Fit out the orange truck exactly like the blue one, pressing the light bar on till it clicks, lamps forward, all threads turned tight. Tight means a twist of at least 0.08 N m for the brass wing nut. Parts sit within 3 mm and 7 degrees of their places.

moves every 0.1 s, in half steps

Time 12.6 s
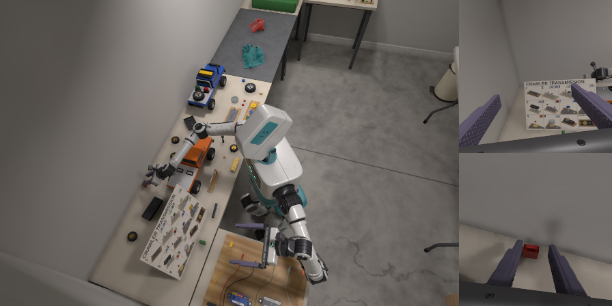C557 R341894462426566515519500598047e437837512 L486784330406530518518499598128e572835311

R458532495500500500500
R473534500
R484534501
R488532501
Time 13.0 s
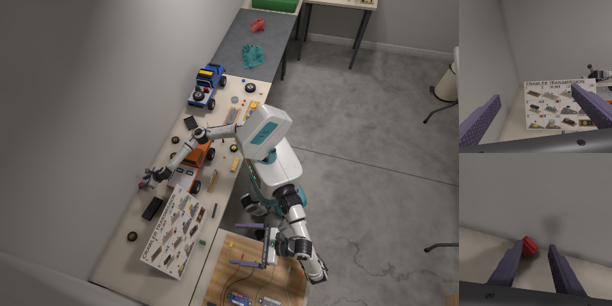C557 R336901462426566515520500598047e437840505 L486784330406530518518499598128e572835311

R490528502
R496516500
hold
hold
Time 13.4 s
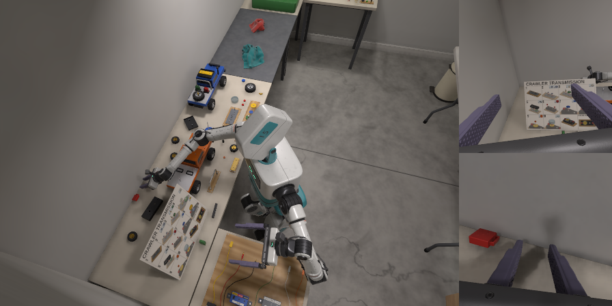C557 R335904463426566515519500598047e437842503 L486784330406530518518499598128e572835311

hold
hold
hold
R505484498
